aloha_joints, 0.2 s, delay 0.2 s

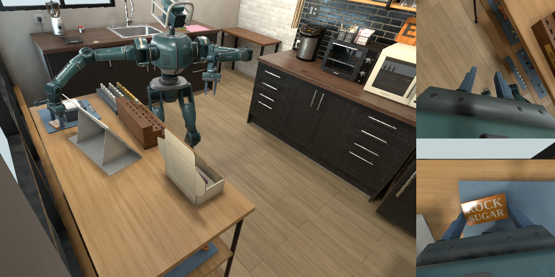R joints 87 92 -113 55 102 -59 21, 279 -765 24, 9 -15 -99, -86 -52 0, 89. L joints 97 49 -88 123 79 -78 50, 443 133 200, 37 -17 -91, -42 -91 0, 40. Torso joints 367. Base. Camera 1711 -416 875, -73 33 -60, 36 93 7
[1.688, 0.861, -1.536, 2.150, 1.380, -1.362, 0.881, 0.37, 1.514, 1.605, -1.977, 0.964, 1.780, -1.035, 0.362, 0.81, 0.367, 0.000, 0.000, 0.000]

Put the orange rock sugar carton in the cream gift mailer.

[1.688, 0.861, -1.536, 2.150, 1.380, -1.362, 0.881, 0.37, 1.597, 1.674, -1.787, 1.031, 1.597, -1.248, 0.393, 0.76, 0.367, 0.000, 0.000, 0.000]
